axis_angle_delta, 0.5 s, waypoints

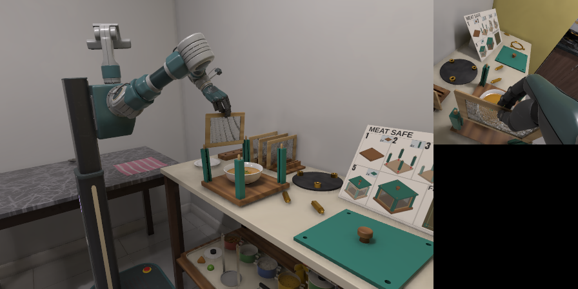R 450 -263 313, 31 -4 -95, -4 -100 3, 1, tips 15 38 124, 24 54 126, 6 55 125, -10 43 56, -22 42 51. Base. Camera -255 -1238 476, 54 81 -24, 82 -56 -5

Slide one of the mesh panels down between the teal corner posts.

position: 0.0 0.0 2.4; rotation: -0.14 -0.98 0.15 0.1; gripper: 0.0; thumb: 0.3 1.7 -0.6; index: -0.2 -1.0 -0.4; middle: -0.1 -0.8 -0.4; ring: 0.0 0.0 0.0; little: 0.1 -0.1 0.1
base: 0.0 0.0 0.0
